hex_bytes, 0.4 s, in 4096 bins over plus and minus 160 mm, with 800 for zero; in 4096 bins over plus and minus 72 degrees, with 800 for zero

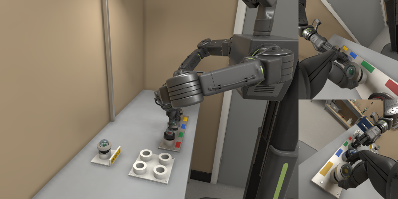R 174 479 1067, 1 100 2, -30 2 -95, 51, tips 12 6 105, 20 69 106, 5 69 105, -8 33 52, -17 33 47. L 123 479 896, -1 100 -1, -49 -2 -87, 51, tips 13 -7 105, 20 -71 106, 5 -71 105, -8 -34 52, -18 -33 47. Base. Camera 547, 0 37 93, 100 -1 0

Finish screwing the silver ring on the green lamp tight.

7EB7E1838802811CA38EE8008008008008008008008008008017FE7EA7F48017E27F98268317FB801A868C98008008008008008008008008008018027E47FE7F27E3800800800
